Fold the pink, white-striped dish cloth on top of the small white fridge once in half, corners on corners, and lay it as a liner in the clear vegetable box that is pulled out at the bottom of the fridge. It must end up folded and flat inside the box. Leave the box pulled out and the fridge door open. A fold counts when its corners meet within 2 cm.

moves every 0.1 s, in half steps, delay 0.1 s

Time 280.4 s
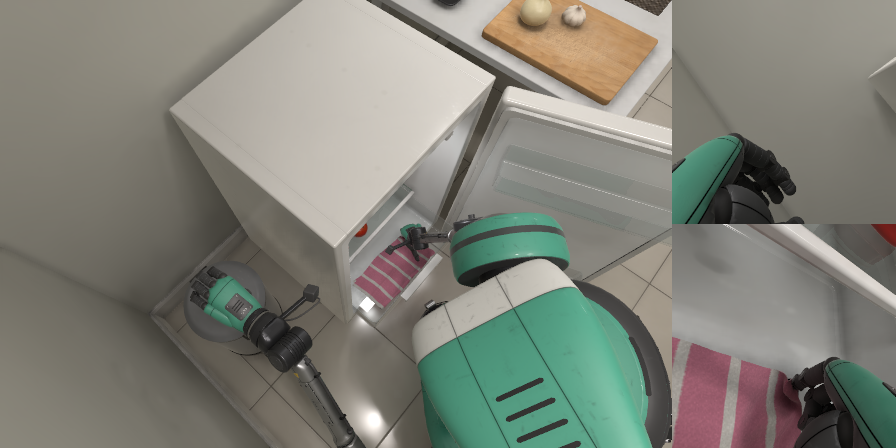C566 R550880391521596481471525593070t515489623i515605624m506544574r490540566l479539560e574753349 L431707308442570542557572459020t515471625i521436625m504436625r488435622l472432609e516730215

R500502500
R502500507
R502500513i501500500
R501500514
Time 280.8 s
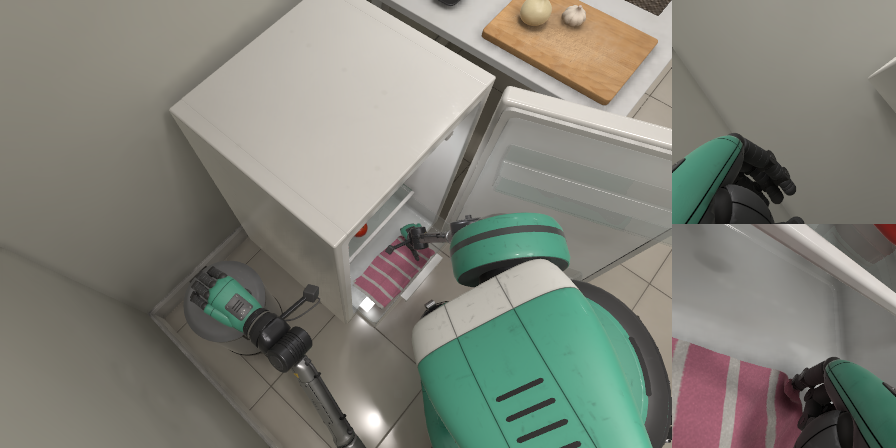C566 R550881392521596481471525593070t515489623i515605624m506544574r490540566l479539560e572753349 L431707308442570542557572459020t515471625i521436625m504436625r488435622l472432609e516730215

R501498511
R502498507
R500500503i500501500
hold
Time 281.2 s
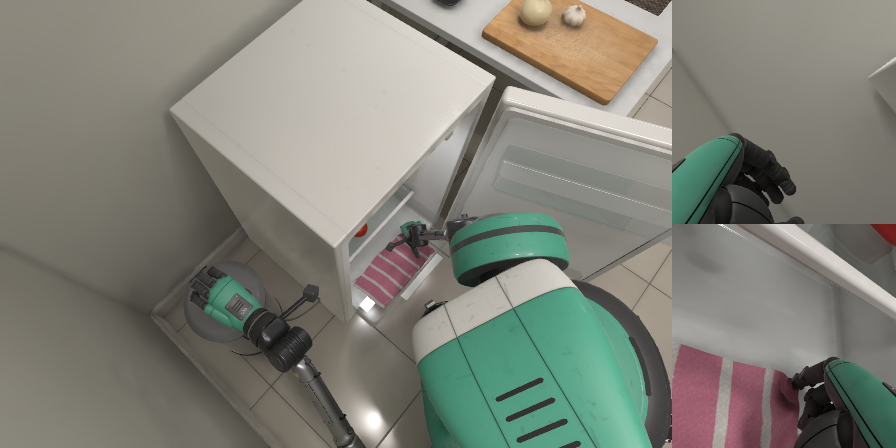C566 R551880394521596481471525593070t515489623i515604624m506544574r490540566l479539560e570753349 L431707308442570542557572459020t515471625i521436625m504436625r488435622l472432609e516730215

hold
R500496500
R502494501
R503492508
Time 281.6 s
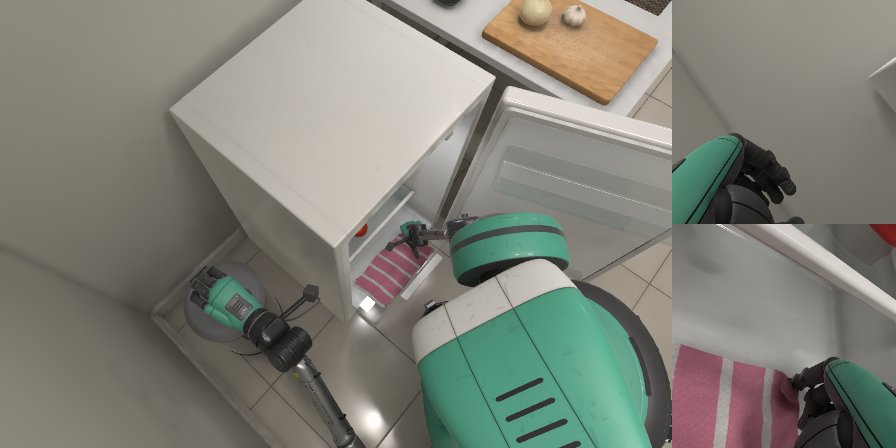C566 R551880394522596481472525593071t515489623i515605624m506544574r490540566l479539560e570753350 L431707308442570542557572459020t515471625i521436625m504436625r488435622l472432609e516730215

R505490515
R507488522
R510488525
R507482522
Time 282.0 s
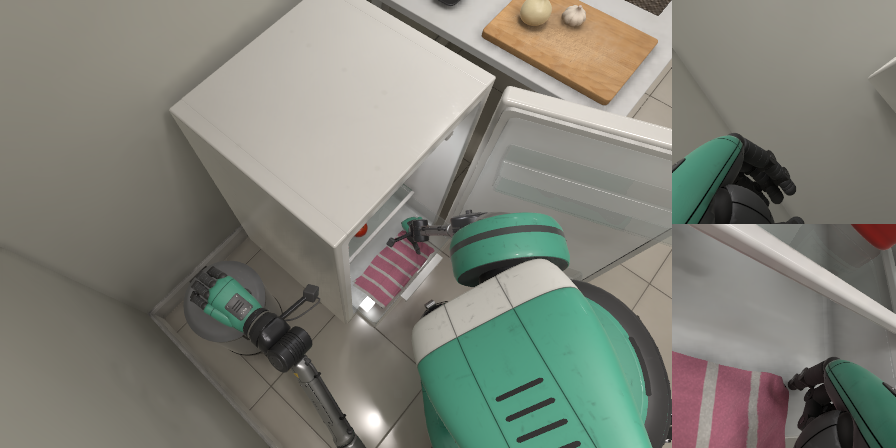C566 R552878398522596481471525593071t515489623i515605624m506544574r490540566l479539560e572752352 L431707308442570542557572459020t515471625i521436625m504436625r488435622l472432609e516730215

R504478517
R503484508
hold
hold
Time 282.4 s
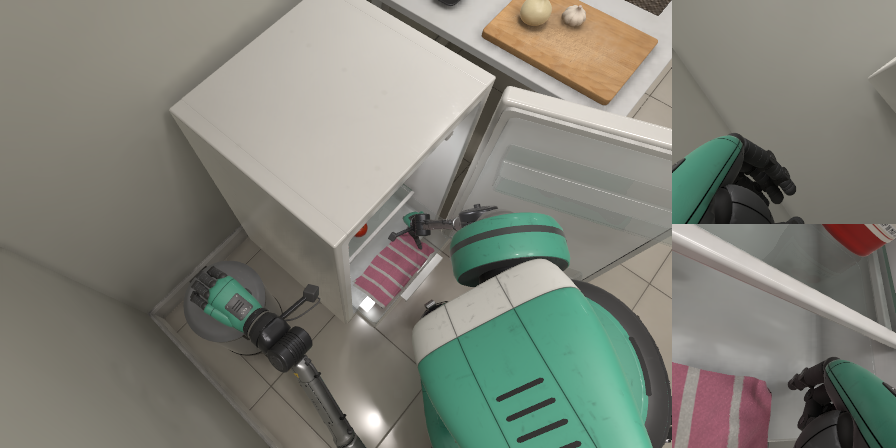C566 R553875401522596481471525592071t515489623i515605624m506544574r490540566l479539560e578749355 L431707308442570542557572459020t515471625i521436625m504436625r488435622l472432609e516730215

hold
R497498495
R479486472502496501500e534492506
R462472449502490504500e556486503
R453470438502488504500
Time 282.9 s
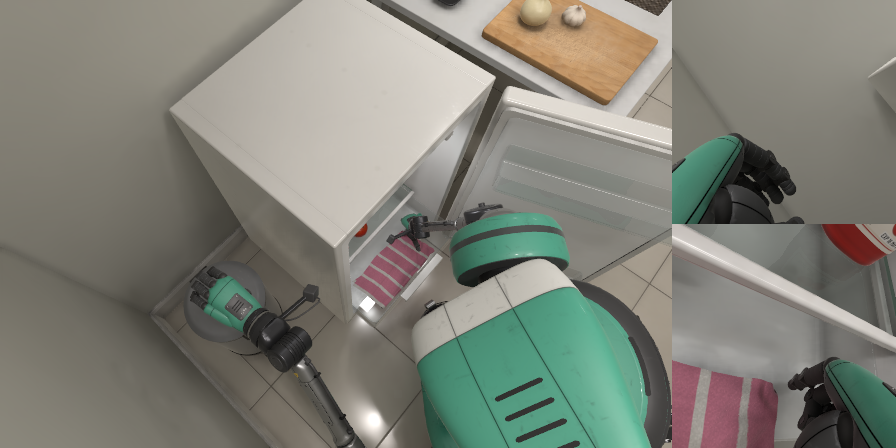C566 R550873397521596482469524592071t515489623i515605624m506544574r490540566l479539560e581749355 L431708308442570542557572459020t515471625i521436625m504436625r488435622l472432609e515730215

R451478437500488503500
R454490437500488503500
R456496441500488503500
R472498462500492503500
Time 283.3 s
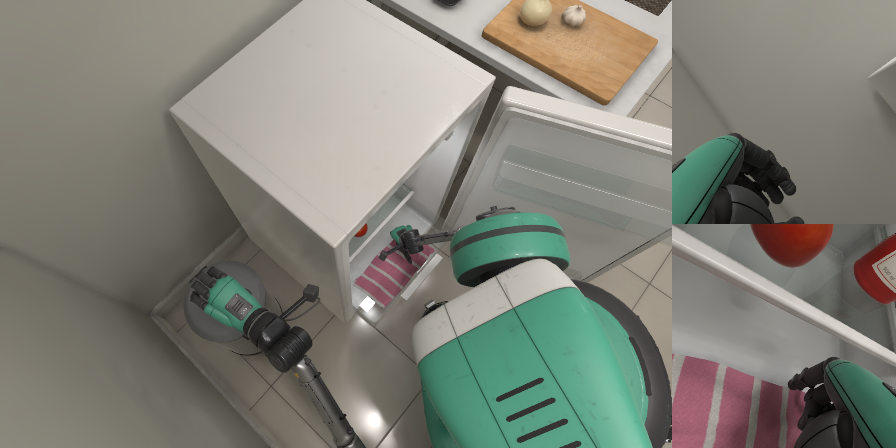C566 R539869384521597485460522589071t515489623i515605624m506544574r490540566l479539560e588748352 L431708308442570542557572459020t515471625i521436625m504436625r488435622l472432609e516730215

hold
hold
hold
hold
R483498483502486504500
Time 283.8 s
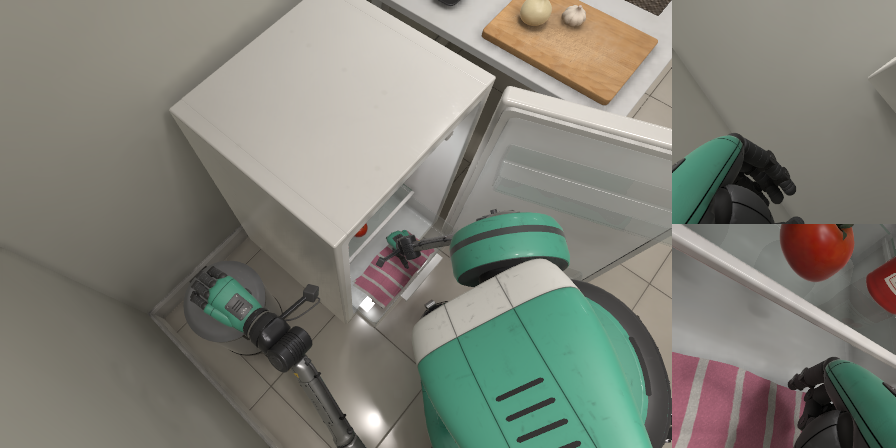C566 R537868380520597486458522588071t515488623i515605624m506544574r490540566l479539560e588749351 L431707308442570542557572459020t515471625i521436625m504436625r488435622l472432609e516730215

R468496467502474510500
R461494459501468511500
R463494460501468511500
R463496460501468511500
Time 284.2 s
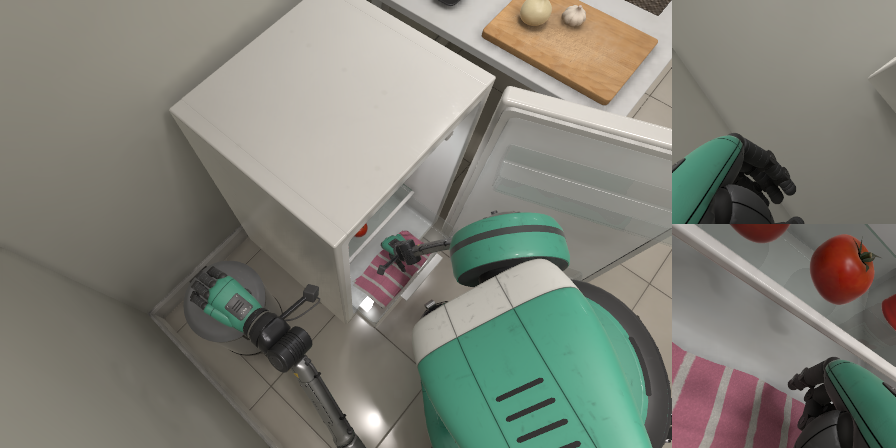C566 R531868375517598490444518581071t515488623i515605624m506544574r490540566l479539560e589749350 L431707308442570542557572459020t515471625i521436625m504436625r488435622l472432609e516730215

R463496460501468511500
R462494462500468513500
R465494464498472511500
R477496478499482507500
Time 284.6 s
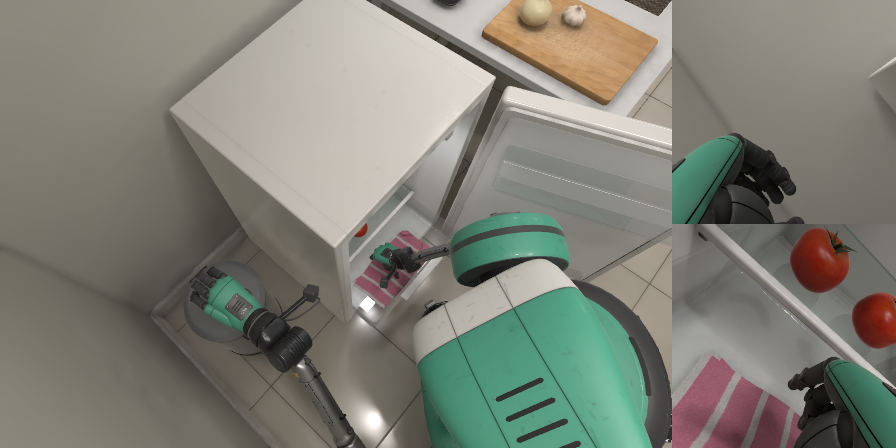C566 R523867367511599494424512564071t515488623i515605624m506544574r490540566l479539560e589750349 L431707308442570542557572459020t515471625i521436625m504436625r488435622l472432609e516730215

hold
hold
hold
R521502521500514494500
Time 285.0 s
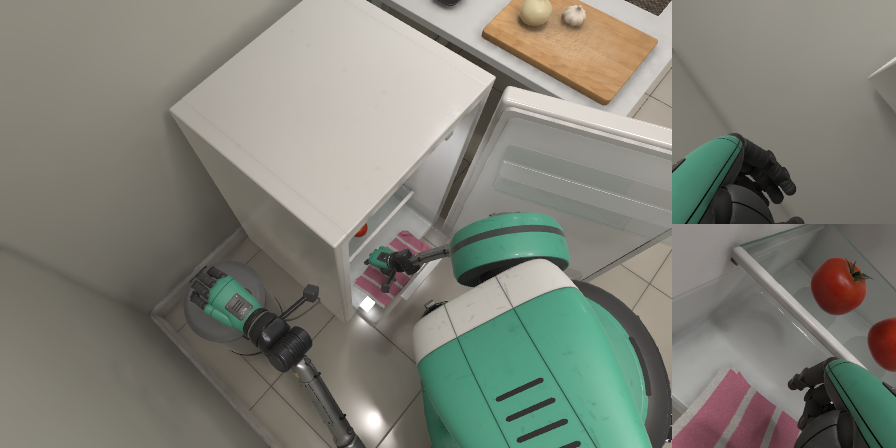C566 R520866364508600494419510558071t515488623i515605624m506544574r490540566l479539560e588750349 L431707308442570542557572459020t515471625i521436625m504436625r488435622l472432609e516730215

R544506541501528490500e507494511
R552506550501534490500
R552506550499534489500
R552506550499534489500
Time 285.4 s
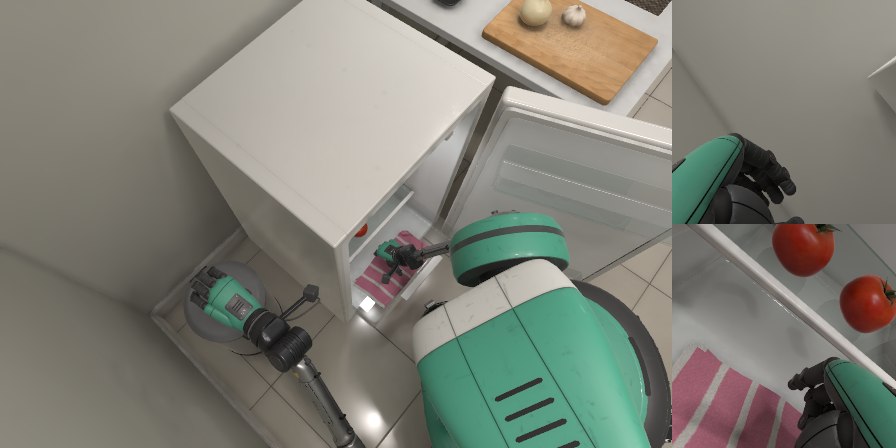C566 R529868372513599492433515573071t515488623i515605624m506544574r490540566l479539560e590749350 L431708308442570542557572459020t515471625i521436625m504436625r488435622l472432609e515730215

R551506549499532489500
R551506549499532489500
R551506549498532487500
R551506549496532489500
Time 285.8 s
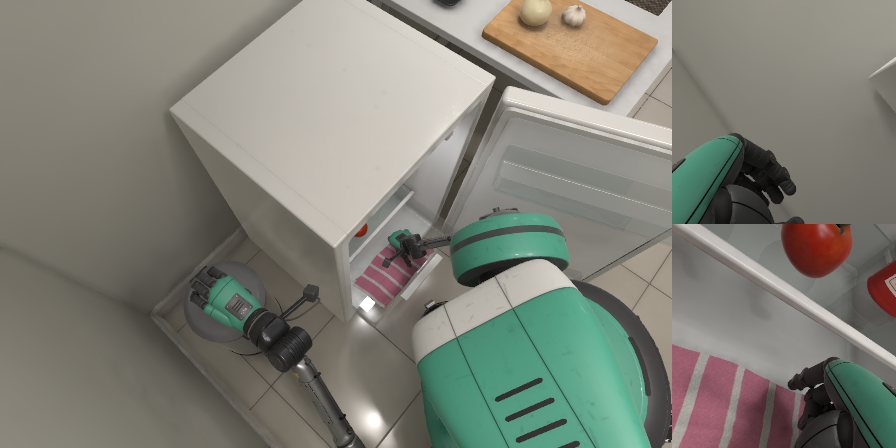C566 R540869383519597487454521587071t515488623i515605624m506544574r490540566l479539560e590748352 L431707308442570542557572459020t515471625i521436625m504436625r488435622l472432609e515730215

R549506547498530490500
R535518536498520493500
R516528524
R504528514
